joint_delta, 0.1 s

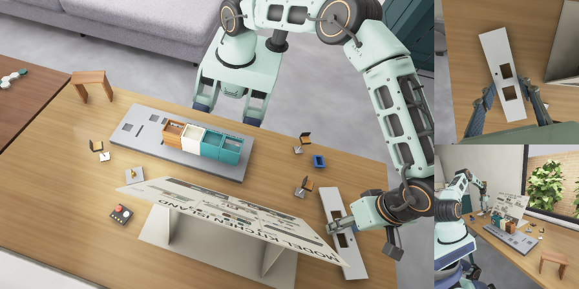R joints -51 60 -17 56 16 67 14, 511 442 38, -1 -1 -100, 35 -94 1, 57. Torso joints 340. Base. Camera 760 115 679, -52 -10 -85, -29 96 6

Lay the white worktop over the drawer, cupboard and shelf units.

R493476479483509544497494 B500500500
